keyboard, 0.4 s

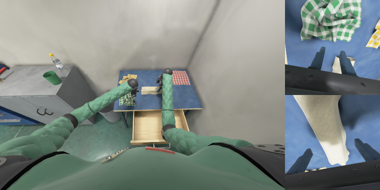R 161 773 660, -30 95 4, 0 4 -100, 108. L -78 756 555, -1 96 26, -1 -26 96, 37. Base. Camera 1654, 0 81 58, 100 0 0

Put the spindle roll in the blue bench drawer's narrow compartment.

R> a6 f25 k2 j1 L> r1 s1
